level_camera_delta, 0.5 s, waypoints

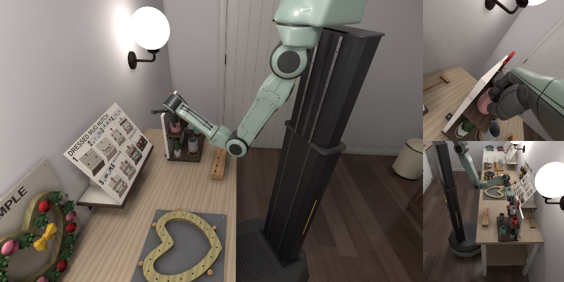R -209 650 1079, -4 98 18, -5 -18 98, 2, tips 19 46 148, 31 68 150, 9 68 149, -14 52 67. Base. Camera 896, 0 58 81, 100 1 0

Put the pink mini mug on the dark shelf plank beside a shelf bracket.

R500500500500500500507t500495500i500505500m500505500r500500500 B500500500
